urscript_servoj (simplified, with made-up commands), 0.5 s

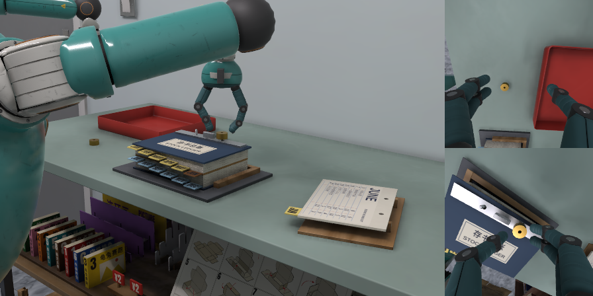R joints 117 61 -84 90 -77 87 -73, 547 -165 112, 0 0 -100, 60 -80 0, 36, tips 0 -27 146, 12 26 146, -12 26 147. L joints 121 79 -93 95 -73 85 41, 528 299 123, -1 1 -100, 100 2 -1, 94, tips 0 56 146, 12 -55 147, -12 -55 147. Torso joints 414. Base. Camera -365 -964 406, 72 63 -28, 66 -75 1
right: servoj([2.0402, 1.0565, -1.4600, 1.5726, -1.3386, 1.5186, -1.2714])
right: rq_move(183)
right: set_thumb([0.000, -0.027, 0.146])
right: set_index([0.012, 0.026, 0.146])
right: set_middle([-0.012, 0.026, 0.147])
left: servoj([2.1091, 1.3736, -1.6267, 1.6521, -1.2769, 1.4844, 0.7125])
left: rq_move(64)
left: set_thumb([0.000, 0.056, 0.146])
left: set_index([0.012, -0.055, 0.147])
left: set_middle([-0.012, -0.055, 0.147])
set_torso([0.414])
set_base([0.000, 0.000, 0.0000])

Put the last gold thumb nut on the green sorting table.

right: servoj([2.0140, 1.0498, -1.4668, 1.5774, -1.3585, 1.4928, -1.2686])
right: rq_move(208)
right: set_thumb([0.000, -0.021, 0.145])
right: set_index([0.012, 0.021, 0.146])
right: set_middle([-0.012, 0.021, 0.146])
left: rq_move(63)
left: set_index([0.012, -0.056, 0.147])
set_base([0.000, 0.000, 0.0001])
